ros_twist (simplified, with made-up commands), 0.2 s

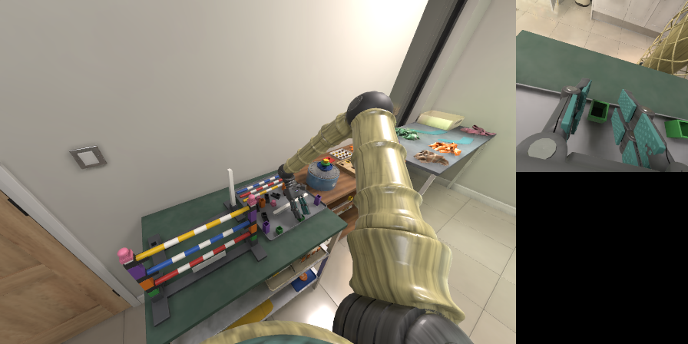R 536 -551 57, -71 2 -70, 2 100 0, 42. Base. Camera 127 -45 744, 71 -42 -57, -51 -86 0

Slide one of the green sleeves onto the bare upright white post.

twist: {linear: {x: 0.000, y: 0.000, z: -0.047}, angular: {x: 0.00, y: 0.00, z: 0.00}}
gripper: {position: 0.042}
cmd_vel: {linear: {x: 0.000, y: 0.000}, angular: {z: 0.00}}
